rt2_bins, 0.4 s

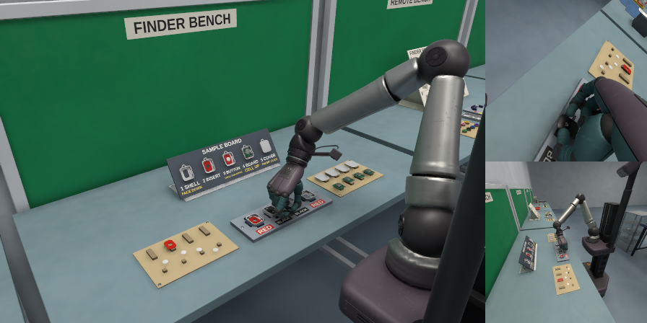R 385 84 29, -8 -1 -100, -16 99 0, 9, tips 18 30 107, 18 63 108, 6 44 66, -10 41 59, -21 41 54. Base. Camera -222 682 625, 72 -53 -46, -60 -80 -1

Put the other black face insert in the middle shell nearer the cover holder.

0 115 187 133 124 165 120 240 128 128 128 128 128 128 128 128 129 128 128 129 128 128 129 128 128 128
